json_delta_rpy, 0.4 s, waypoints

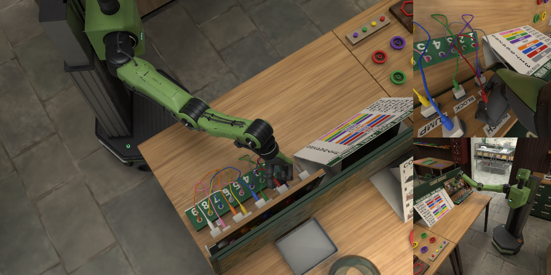R 566 -669 1039, -1 -86 -51, 68 37 -64, 6, tips 18 32 106, 18 62 107, 7 43 70, -10 41 64. Base. Camera 401 -1052 2512, -3 36 -93, 100 -6 -6

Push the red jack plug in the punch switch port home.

{"arm": {"position": {"x": -10.7, "y": 24.3, "z": 1.6}, "rotation": {"roll": -0.6, "pitch": 2.2, "yaw": -0.5}, "grip": 0.09, "thumb": {"thumb_x": -0.2, "thumb_y": -2.0, "thumb_z": 0.2}, "index": {"index_x": -0.2, "index_y": 1.9, "index_z": 0.3}, "middle": {"middle_x": -0.3, "middle_y": -0.1, "middle_z": 3.7}, "ring": {"ring_x": 0.0, "ring_y": -0.7, "ring_z": 2.3}}, "base": {"forward": 0.1, "left": 0.0, "turn_left": 0.0}}
